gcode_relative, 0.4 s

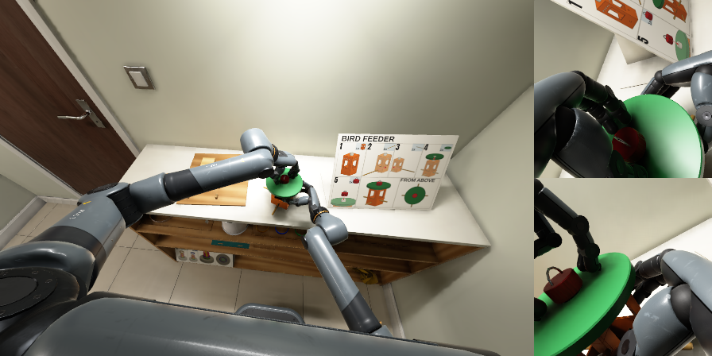R 548 -33 81, 37 84 -39, 92 -40 1, 65, tips 17 5 124, 27 87 125, 6 88 124, -16 82 121. L 562 -2 148, -1 0 -100, -63 78 0, 47, tips 17 -15 124, 26 -79 125, 6 -78 125, -13 -41 66. Head 7 52. Camera 124 10 693, 62 8 -78, 12 -99 0

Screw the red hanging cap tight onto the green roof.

T1 G91 G1 X0.0 Y0.0 Z0.0 A0.0 B0.0 C0.0 S50.4
T2 G91 G1 X-0.5 Y0.0 Z0.0 A0.4 B-0.1 C43.7 S46.5
